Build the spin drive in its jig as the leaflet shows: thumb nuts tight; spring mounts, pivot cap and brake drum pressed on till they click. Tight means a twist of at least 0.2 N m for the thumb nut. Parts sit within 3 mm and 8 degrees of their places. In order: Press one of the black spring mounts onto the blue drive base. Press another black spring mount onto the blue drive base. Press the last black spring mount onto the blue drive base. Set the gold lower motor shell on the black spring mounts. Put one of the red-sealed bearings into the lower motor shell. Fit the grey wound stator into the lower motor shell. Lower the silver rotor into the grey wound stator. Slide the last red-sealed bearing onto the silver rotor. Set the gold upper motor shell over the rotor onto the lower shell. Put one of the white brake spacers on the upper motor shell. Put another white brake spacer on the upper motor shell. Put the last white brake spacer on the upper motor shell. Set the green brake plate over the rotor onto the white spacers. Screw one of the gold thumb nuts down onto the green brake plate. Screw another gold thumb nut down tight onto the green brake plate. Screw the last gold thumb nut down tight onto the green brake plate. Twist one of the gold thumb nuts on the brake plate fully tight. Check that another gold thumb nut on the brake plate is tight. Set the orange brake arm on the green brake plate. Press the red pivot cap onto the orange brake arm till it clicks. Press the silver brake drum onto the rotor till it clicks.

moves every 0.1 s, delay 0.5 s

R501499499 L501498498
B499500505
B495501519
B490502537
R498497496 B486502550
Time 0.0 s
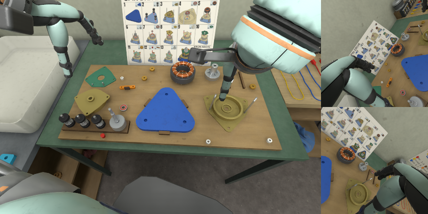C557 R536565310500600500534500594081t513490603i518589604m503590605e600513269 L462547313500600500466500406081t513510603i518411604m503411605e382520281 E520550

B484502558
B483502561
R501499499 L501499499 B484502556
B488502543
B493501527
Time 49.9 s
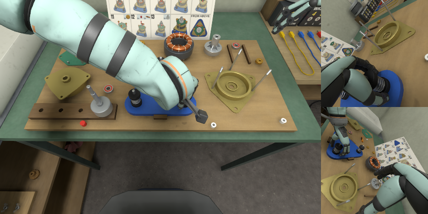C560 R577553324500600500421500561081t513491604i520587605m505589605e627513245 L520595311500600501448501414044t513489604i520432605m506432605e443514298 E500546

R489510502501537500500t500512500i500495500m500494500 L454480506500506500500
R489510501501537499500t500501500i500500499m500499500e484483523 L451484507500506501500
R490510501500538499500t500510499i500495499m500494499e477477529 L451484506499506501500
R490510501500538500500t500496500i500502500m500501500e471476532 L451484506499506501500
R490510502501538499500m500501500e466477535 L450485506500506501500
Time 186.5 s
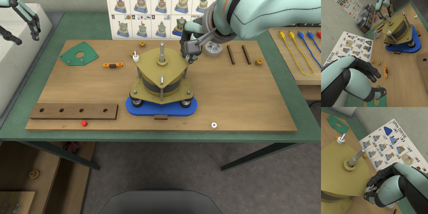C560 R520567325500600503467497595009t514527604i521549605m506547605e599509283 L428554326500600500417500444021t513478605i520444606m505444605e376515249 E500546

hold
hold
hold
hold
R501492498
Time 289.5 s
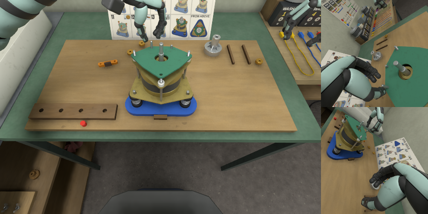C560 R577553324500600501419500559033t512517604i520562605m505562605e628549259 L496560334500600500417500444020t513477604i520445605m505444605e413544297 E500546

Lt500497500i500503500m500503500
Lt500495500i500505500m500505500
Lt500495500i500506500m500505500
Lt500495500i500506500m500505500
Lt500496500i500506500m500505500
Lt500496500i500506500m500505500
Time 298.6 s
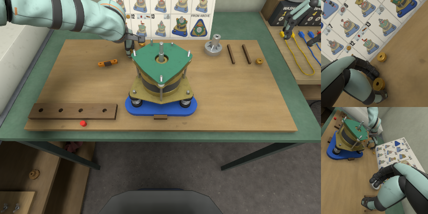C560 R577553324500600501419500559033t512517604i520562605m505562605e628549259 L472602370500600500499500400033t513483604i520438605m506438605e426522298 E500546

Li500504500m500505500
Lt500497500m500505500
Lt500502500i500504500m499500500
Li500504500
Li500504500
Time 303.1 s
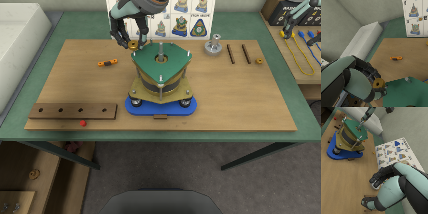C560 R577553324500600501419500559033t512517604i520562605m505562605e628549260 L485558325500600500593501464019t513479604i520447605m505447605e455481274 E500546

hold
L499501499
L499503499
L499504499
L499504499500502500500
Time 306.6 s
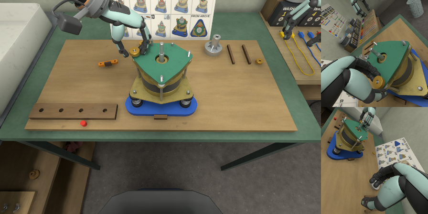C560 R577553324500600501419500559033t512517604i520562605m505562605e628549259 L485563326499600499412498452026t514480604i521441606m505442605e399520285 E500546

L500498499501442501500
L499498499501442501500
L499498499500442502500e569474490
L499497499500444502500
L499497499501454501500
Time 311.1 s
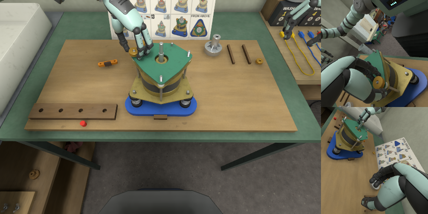C560 R577553324500600501419500559033t512517604i520562605m505562605e628549259 L486563325500600500412500547027t514481604i521441606m505441606e411530295 E500546

L500498499500443499500
L500498499501443500500t499500500
L500498499501443500500
L500498499501443500500
L500498499501442501500
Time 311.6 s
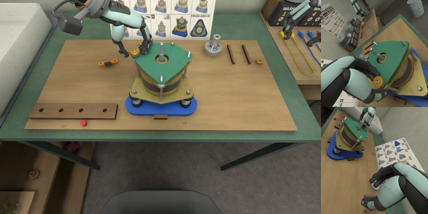C560 R577553324500600501419500559033t512517604i520562605m505562605e628549259 L485563325499600499412498452028t514481604i520440605m505441605e399520285 E500546

L499498499501442502500
L499498499501443502500
L499498500501443502500
L499498499500444502500
L499497499500454502500
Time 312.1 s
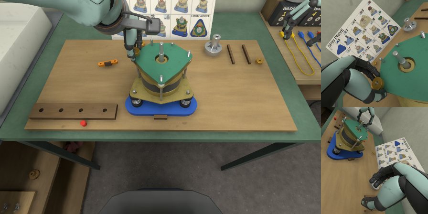C560 R577553324500600501419500559033t512517604i520562605m505562605e628549259 L486564325501600498501498400027t513481604i520441605m506441605e412502284 E500546

L499498499500468501500t500498500i500502500m500503500e541495490
L498498499501483500500t500496500i500505500m500505500
Lm500505500
Lt500496500i500505500m500506500
Lt500502500i500505500m500500499
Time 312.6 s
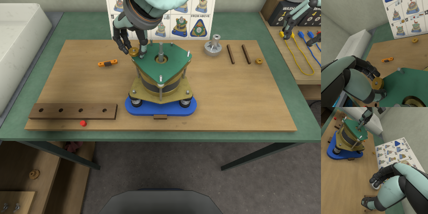C560 R577553324500600501419500559033t512517604i520562605m505562605e628549260 L485564326501600499588499453027t513481604i520441605m506441605e445487282 E500546

Lt500499500i499500500m500502499
Lt501491498i499503499m500505498
Lt502483496i499506498m499508497
L500499498500502500500t501485496
L499499498500512500500t501486496i499507498m499508497
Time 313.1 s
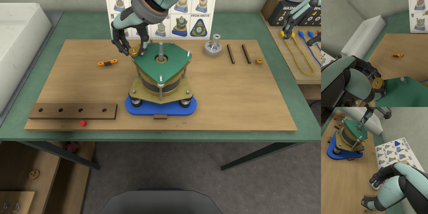C560 R577553324500600501419500559033t512517604i520562605m505562605e628549260 L485563326500600500596500473021t513479605i521445605m506445606e455485278 E500546

L499498499500525500500m500509497
L499499499500539500500t500485496i498508498m500509497
L498499498500551500500t499483495i498508497m500510496
L498499498500556499500t499481494i498509497m500511496
L499499499499557499500
L499499499500557499500i499509497
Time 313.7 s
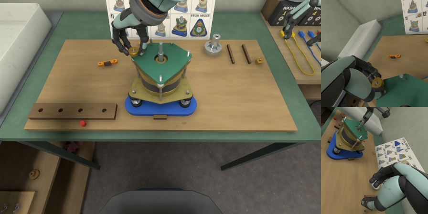C561 R577553324500600501419500559033t512517604i520562605m505562605e628549259 L485563325500600500592500460018t514477604i520446605m505445605e453485278 E500546

L498499498500557499500
L498499498500557500500
L498499499500557499500
L497499499499557499500
L497499500499557499500
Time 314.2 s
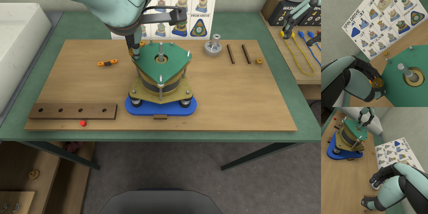C560 R577553324500600501419500559033t512517604i520562605m505562605e628549259 L486563325500600499517499401018t514477604i520447605m505446605e426490282 E500546

L498499501500557499500
L498499501499557498500
L498499500499557499500
L499499500499555499500t498486496i498507498m500509497
L499499500499545499500t499495499i499503499m500503499
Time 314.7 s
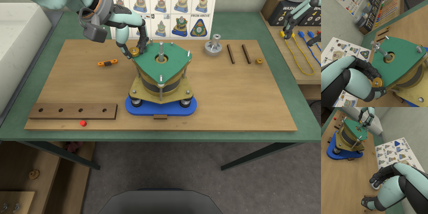C560 R577553324500600501419500559033t512517604i520562605m505562605e628549259 L486563325498600499420498439018t514477604i521447605m505446606e401510282 E500546

L499499500499531499500t500501500i500500499m500499500e525515516
L499499499499506500500t500502500i500499500m500499500e509513507
L499499499500481501500t500502500m500498500
L498499498500461501500t500502500i500499500m500497500
L499499498500448500500t500503500i500498500m500497500
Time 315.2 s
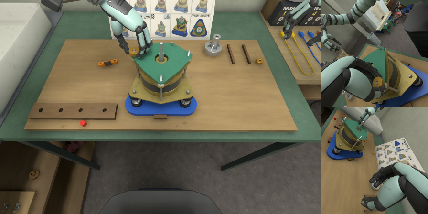C560 R577553324500600501419500559033t512517604i520562605m505562605e628549259 L485563325500600500408500539018t514477604i520446605m506446606e406527292 E500546

L499499499500443500500t500502500
L499499499500443499500t500501500m500498500
L500499499500443499500
L500499499500443499500
L500499498500443499500
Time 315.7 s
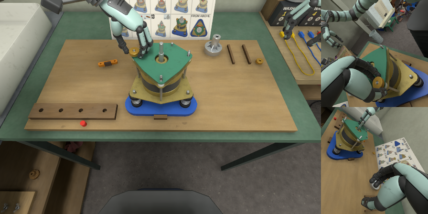C560 R577553324500600501419500559033t512517604i520562605m505562605e628549259 L485563325499600500401499515024t514479604i521443605m506442606e405530292 E500546

L500499499501443500500
L500499499501442500500
L500499499500442501500
L500499499500442501500m500501500e565459498
L499498499501442502500
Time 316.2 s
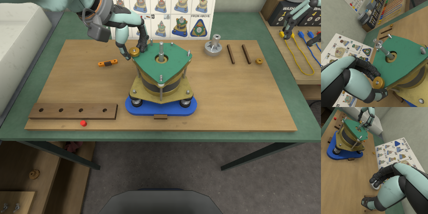C560 R577553324500600501419500559033t512517604i520562605m505562605e628549260 L485564325500600498440499420027t514481604i521442605m506441605e400515284 E500546

L498498499501442502500
L499498500501444501500
L499498499500454501500m500499500
L499498499500467501500t499497500i499503500m500504500e543494490
L498498499500482501500t499495500i499505500m500506500
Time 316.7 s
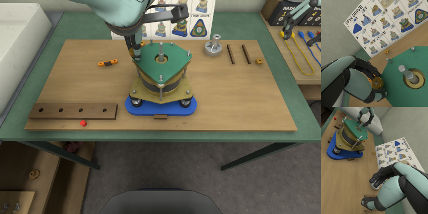C560 R577553324500600501419500559033t512517604i520562605m505562605e628549260 L486564325501600498543498410027t514481604i521442605m506441606e424495285 E500546

Li499506500
L499499499t499496500i500506500m500501499
Lt500496499i500502499m500503498
Lt501488497i499505498m499507497
L499499498501502500500t501485495i499506497m499508497
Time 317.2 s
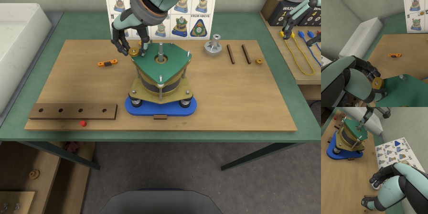C560 R577553324500600501419500559033t512517604i520562605m505562605e628549260 L485564326500600499596499471025t513480604i520443605m506443606e453486279 E500546

L499499499501512500500t501486496
L499498499500525500500i499507498m500508497
L498498498500540500500
L498499499500551500500t500486496i498508498m500509497
L499499499500556499500t499483495i498509498
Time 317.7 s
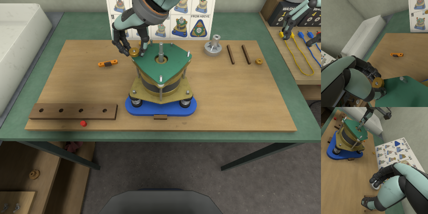C560 R577553324500600501419500559033t512517604i520562605m505562605e628549260 L485564326500600499596500473020t513477604i520446605m505445605e455485279 E500546

L499499499500557499500t499481494m500510497
L499499499500557499500t499480493i499510497m500510496
L499499499500557499500
L498499499500557500500
L498499499500557500500
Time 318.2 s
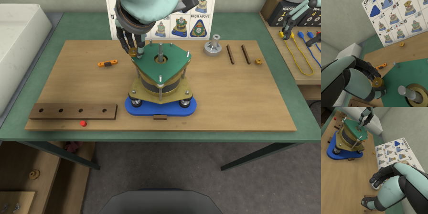C560 R577553324500600501419500559033t512517604i520562605m505562605e628549260 L485564326499600499557500418019t515477604i520446605m505446605e440486280 E500546

L498499499499557499500
L498499500499557499500
L498499500499557499500
L498499500499557499500
L499499500499557499500
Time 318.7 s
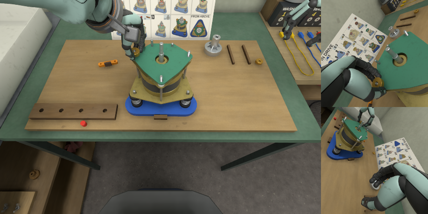C560 R577553324500600501419500559033t512517604i520562605m505562605e628549259 L486564325499600500454499411018t514477604i521447605m506445605e408503282 E500546

L499499500499555499500t499486496i498507498m499508497
L499498500499545499500t500495499i499503499m500503499
L499498500499533499500t500501500i500499500m500499500e527515517
L499499500499518500500t500501500
L499499499t499502500i500499500m500498500
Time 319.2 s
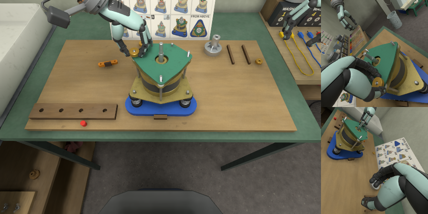C560 R577553324500600501419500559033t512517604i520562605m505562605e628549260 L485564325499600500400499500018t514476604i521446605m506445605e400521287 E500546

Lt499502500i500499500m500498500
Lt499503500i500498500m500497500
L500499499500498500500
L500499499500488500500t500501500m500497500
L499498498500475500500
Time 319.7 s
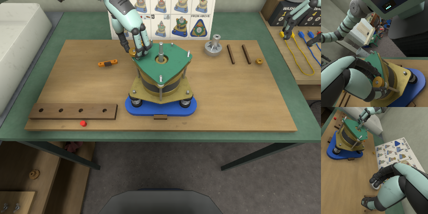C560 R577553324500600501419500559033t512517604i520562605m505562605e628549259 L485564326500600500419500558022t515478604i521443606m505444606e412530296 E500546

L498499498500460500500
L498499499500449500500
L499499499501444500500t499500500m500501500
L499499499501443500500i500499500
L500499499500444499500
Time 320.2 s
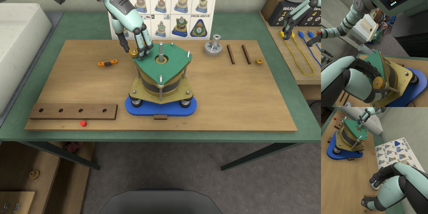C560 R577553324500600501419500559033t512517604i520562605m505562605e628549259 L486564325500600499412500547027t514481604i521442606m505440605e411530295 E500546

L500499499500444499500
L500499499501443500500
L500499499501442500500
L500499499501442500500i499499500
L499499499501443501500e557460502
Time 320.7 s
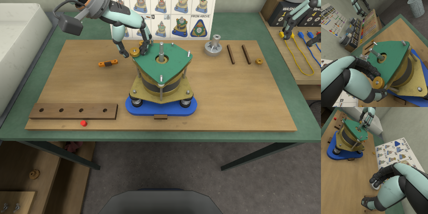C560 R577553324500600501419500559033t512517604i520562605m505562605e628549260 L485564326499600499412498452027t514481604i521442605m505440605e399520285 E500546

L499498499500443502500
L499498499500442502500
L499498500501442502500
L498498499501445502500
L499498499500455502500
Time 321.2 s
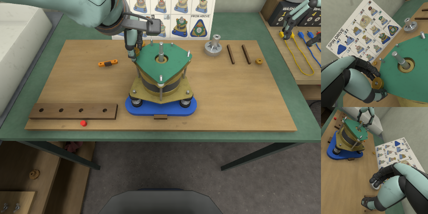C560 R577553324500600501419500559033t512517604i520562605m505562605e628549260 L486564325502600498502498400027t513481604i520441605m506440605e412502285 E500546

L499498499500467501500t500498500i500503500m500503500e540497492
L499498499500483501500t500495500i500505500m500505500
L499498499501495501500i500505500m500505500
Lt500496500i500505500m500505500
L499499498500500500500i500502499m500502499
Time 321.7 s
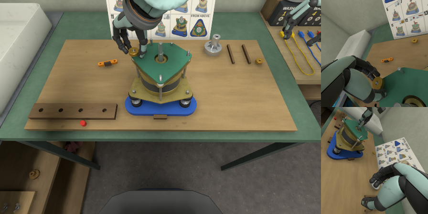C560 R577553324500600501419500559033t512517604i520562605m505562605e628549260 L485564325501600499588499452028t513481604i520441605m506440605e445486281 E500546

Lt501489497i499505498m500505497
L499499499t501482494i499508497m499508496
hold
L499498499500502500500i499509498m499508497
L498498499500512500500
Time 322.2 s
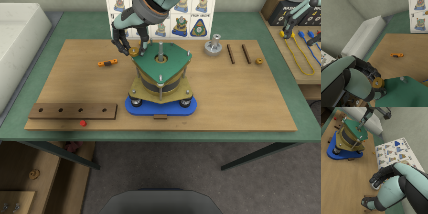C560 R577553324500600501419500559033t512517604i520562605m505562605e628549260 L485563325500600500596500473021t513478605i520445606m506444606e456485278 E500546

L498498499500525499500m500509497
L498499499500540499500
L498499499500551500500t501482494i498509497
L499498499500556500500t501480494m500509497
L499498499500557499500
L499499499500557499500
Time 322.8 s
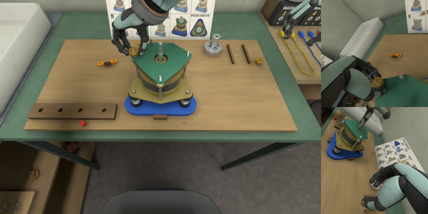C561 R577553324500600501419500559033t512517604i520562605m505562605e628549259 L485563325499600499594500465018t513476604i521446605m505445605e453485278 E500546

L499499499500557499500
L499499499500557499500
L499499499500557499500
L499499499499557499500
L499499500499557499500
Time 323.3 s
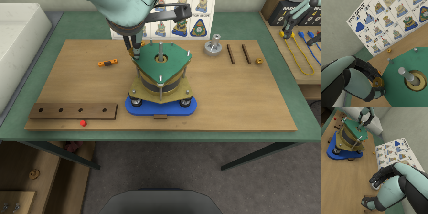C560 R577553324500600501419500559033t512517604i520562605m505562605e628549260 L486563325499600499528499404018t513476604i520446605m505446605e426490282 E500546

L499499500500557499500
L499499500499557499500
L500499499499558499500
L500499499499556499500t499486495i499508497m500507497
L500498499499546499500t500495499i500503499m500502499
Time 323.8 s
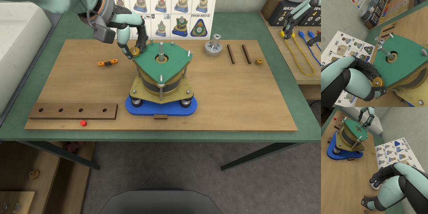C560 R577553324500600501419500559033t512517604i520562605m505562605e628549259 L486563325499600499428498431018t513476604i520446605m505445605e401510282 E500546

L500498499499531499500t500501500i500499500m500499500e524515515
L500498498499505500500t500501500i500499500m500499500e507516506
L500499498500481501500t499502500i500498500m500498500
R498498498 L499499498500461500500t499502500i500498500m500497500
L499499498500449500500t500502500i500497500m500497500
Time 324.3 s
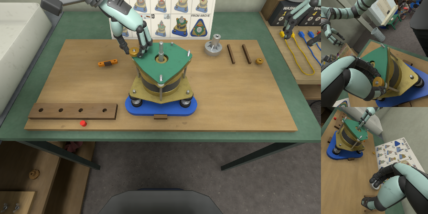C561 R577553324500600501419500559033t512517604i520562605m505562605e628549259 L485563325499600500405499531018t514476604i520445605m505445605e406527292 E500546

L499499499500444500500t500502500m500497500
L499499499500443499500
Re499502502 L500499499500443499500e496466486
L500499499500443500500
L500499498500443500500
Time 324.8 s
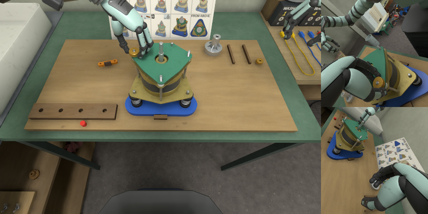C561 R577553323500600501419500559033t512517604i520562605m505562605e628549259 L486563325499600500403499525024t514479605i520443605m505443605e405530292 E500546

L500499499501443500500i499500500
L500498500501442500500
L499498499501442501500
L499499499501443502500e564458497
L499499499500443502500m500501500
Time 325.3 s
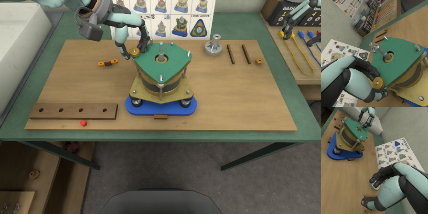C560 R577553324500600501419500559033t512517604i520562605m505562605e628549260 L486564326499600499432498427028t514481605i520441605m505440605e400515284 E500546

L499498499500442502500
L499498500501444502500i501500500
L499498500501454502500
L499499499500467501500t500496500i500502500m501503500e542495490
L498498498500482500500t500494500i500504500m501505500
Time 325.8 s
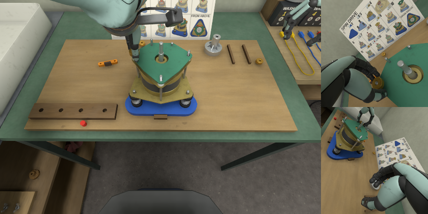C560 R577553324500600501419500559033t512517604i520562605m505562605e628549260 L486564325501600499533498406028t513481605i519441605m505440605e424494285 E500546

Li500504500
Lt500495500i500505500m500501500
L499499499t500495499i500501500m500502499
Lt501487496i499504499m499506498
Lt502480493i498508497m499509496
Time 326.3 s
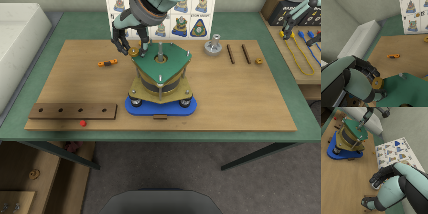C560 R577553324500600501419500559033t512517604i520562605m505562605e627549260 L485563325500600499595499468027t513481605i520441605m505442605e453486279 E500546

Lt502480493i498509497m499510496
L498499499500501500500t502480493i499511497m500511496
L498498499500509500500
L499498499500518500500
L499499499501529500500
